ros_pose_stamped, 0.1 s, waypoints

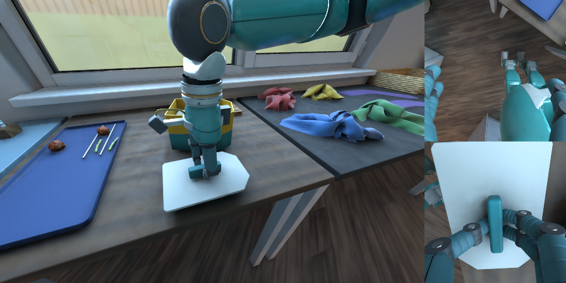R 327 -203 45, 0 0 -100, 88 -47 0, 10, tips 0 -13 145, 12 14 146, -12 14 146. L 298 239 424, 0 0 -100, 0 -100 0, 126, tips 0 75 145, 12 -74 147, -12 -74 147. Base. Head -46 36. Camera 169 -63 266, 57 -58 -58, -72 -70 0
right_pose: {position: {x: 0.3267, y: -0.2033, z: 0.0447}, orientation: {x: -0.857, y: -0.515, z: 0.000, w: 0.001}}
right_gripper: {position: 0.0098}
right_thumb: {thumb_x: 0.0000, thumb_y: -0.0133, thumb_z: 0.1446}
right_index: {index_x: 0.0115, index_y: 0.0137, index_z: 0.1464}
right_middle: {middle_x: -0.0115, middle_y: 0.0136, middle_z: 0.1462}
left_pose: {position: {x: 0.2982, y: 0.2389, z: 0.4244}, orientation: {x: -1.000, y: 0.000, z: -0.001, w: 0.001}}
left_gripper: {position: 0.1261}
left_thumb: {thumb_x: 0.0000, thumb_y: 0.0751, thumb_z: 0.1454}
left_index: {index_x: 0.0115, index_y: -0.0741, index_z: 0.1465}
left_middle: {middle_x: -0.0115, middle_y: -0.0741, middle_z: 0.1465}
base: {forward: 0.0000, left: 0.0000, turn_left: 0.000}
head: {pan: -0.799, tilt: 0.622}

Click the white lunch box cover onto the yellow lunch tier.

right_pose: {position: {x: 0.3263, y: -0.2034, z: 0.0515}, orientation: {x: -0.857, y: -0.515, z: 0.004, w: 0.000}}
right_gripper: {position: 0.0000}
right_thumb: {thumb_x: 0.0000, thumb_y: 0.0104, thumb_z: 0.1315}
right_index: {index_x: 0.0115, index_y: -0.0061, index_z: 0.1381}
right_middle: {middle_x: -0.0115, middle_y: -0.0060, middle_z: 0.1376}
left_pose: {position: {x: 0.2982, y: 0.2390, z: 0.4243}, orientation: {x: -1.000, y: 0.000, z: 0.000, w: -0.001}}
base: {forward: -0.0004, left: 0.0004, turn_left: -0.001}
head: {pan: -0.793, tilt: 0.622}
